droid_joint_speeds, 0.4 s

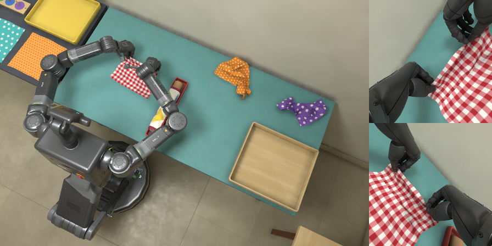R joints 92 29 -78 90 56 -75 49, 615 -77 74, -1 -1 -100, 98 21 -1, 0, tips 15 45 122, 21 55 125, 4 55 124, -13 51 122, -28 53 109. L joints 91 25 -77 74 68 -68 23, 648 80 53, -8 4 -100, -89 44 9, 0, tips 14 -39 125, 21 -51 126, 3 -50 125, -13 -47 122, -28 -49 109. Torso joints 187. Base. Camera -3 -558 1626, 26 11 -96, 42 -91 1

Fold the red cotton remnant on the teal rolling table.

[0.01, 0.06, -0.02, 0.15, -0.02, -0.02, 0.12, 1.00, 0.000, 0.000, 0.000, 0.000, 0.000, 0.000, 0.000, 0.000, 0.000, 0.000, 0.000, 0.000, 0.000, 0.000, 0.000, -0.01, 0.18, 0.03, 0.37, -0.10, -0.01, 0.22, 1.00, 0.000, 0.000, 0.000, 0.000, 0.000, 0.000, 0.000, 0.000, 0.000, 0.000, 0.000, 0.000, 0.000, 0.000, 0.000, 0.001, 0.000, 0.000, 0.000]
